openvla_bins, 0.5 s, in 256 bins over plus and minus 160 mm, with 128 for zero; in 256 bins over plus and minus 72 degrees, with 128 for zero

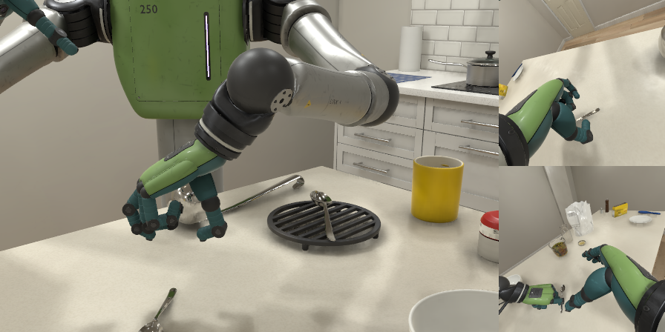R -258 -140 653, 65 73 -20, -49 20 -85, 96, tips 15 -12 123, 21 106 124, 4 106 125, -13 107 122, -28 104 102. L -88 92 672, 1 96 26, 100 1 -7, 32, tips 16 -14 108, 16 -80 109, 6 -43 74, -10 -40 66, -22 -39 59. Camera 349, -1 -96 -28

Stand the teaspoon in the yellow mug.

128 128 128 128 128 128 255 128 128 128 128 128 128 128 128 128 128 128 128 128 128 128 123 165 131 130 128 128 84 128 128 128 128 128 128 128 128 128 128 128 128 128 128 128
